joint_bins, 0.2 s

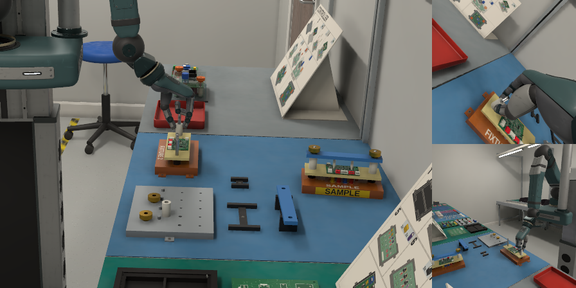R joints -92 39 135 -34 0, 32 443 72, 0 6 -100, -3 100 6, 5, tips 15 33 124, 16 61 126, 6 45 63. Torso joints 748. Base. Camera 1730 308 679, -92 13 -36, 12 99 4

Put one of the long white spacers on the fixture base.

128 128 128 128 128 26 128 123 129 128 133 129 128 128 128 128 128 128 128
